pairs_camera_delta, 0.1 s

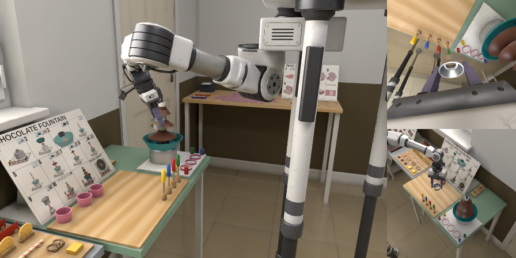R -127 -31 1150, 32 87 38, -36 -27 90, 51. Base. Camera 562, 0 -96 -29

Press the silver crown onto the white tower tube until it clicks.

position x=-1 y=-38 z=+39 rotation rx=+0.1 ry=-0.2 rz=+0.0 grip=-12
